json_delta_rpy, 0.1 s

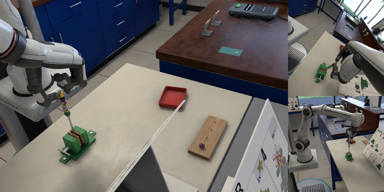R 504 -156 186, -1 0 -100, 6 100 0, 7, tips 25 46 154, 25 87 157, 9 63 100, -14 58 91, -31 57 81. Camera 992 -451 579, -49 62 -61, 82 57 -8

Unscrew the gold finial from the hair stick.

{"arm": {"position": {"x": -0.4, "y": -1.1, "z": 0.6}, "rotation": {"roll": 0.0, "pitch": 0.2, "yaw": -9.3}, "grip": 0.06, "middle": {"middle_x": 0.3, "middle_y": -0.2, "middle_z": 1.2}}}
